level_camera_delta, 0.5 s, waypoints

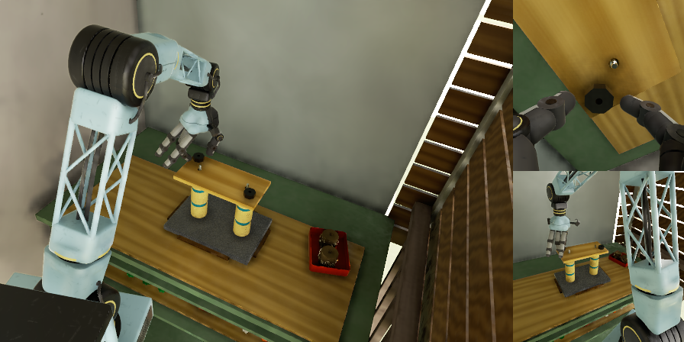R -96 793 1027, 0 100 -1, -85 -1 -53, 53, tips 0 -40 176, 30 123 159, 0 37 178, -30 125 157. Camera 1062, 8 64 77, 99 -12 0

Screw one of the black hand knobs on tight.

R500507500500501500499t500500500i500501499m500500500r500500501
